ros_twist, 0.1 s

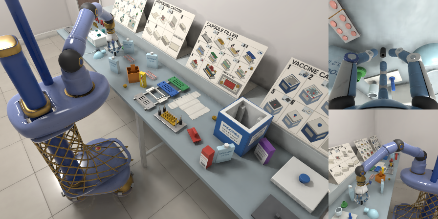R 486 435 43, 1 0 -100, -60 80 -1, 29, tips 0 -23 147, 19 11 146, -20 11 146. Base. Camera -156 -1031 906, 44 57 -69, 79 -61 0

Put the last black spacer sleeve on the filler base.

twist: {linear: {x: 0.000, y: 0.001, z: -0.027}, angular: {x: 0.00, y: 0.00, z: 0.00}}
gripper: {position: 0.030}
thumb: {thumb_x: 0.000, thumb_y: 0.000, thumb_z: 0.000}
index: {index_x: 0.000, index_y: 0.000, index_z: 0.000}
middle: {middle_x: 0.000, middle_y: 0.000, middle_z: 0.000}
cmd_vel: {linear: {x: 0.000, y: 0.000}, angular: {z: 0.00}}
